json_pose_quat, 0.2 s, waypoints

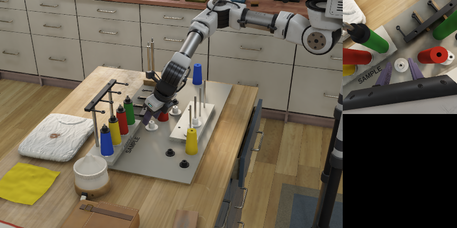R 748 265 53, 43 -15 -89, -33 -94 0, 44. Base. Camera 234 1516 897, 28 -80 -52, -95 -33 -1
{"arm": {"position": [0.748, 0.265, 0.053], "rotation": [0.038, 0.959, -0.162, 0.229], "gripper": 0.044}, "base": [0.000, 0.000, 0.000]}

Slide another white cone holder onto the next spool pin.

{"arm": {"position": [0.748, 0.265, 0.037]}}
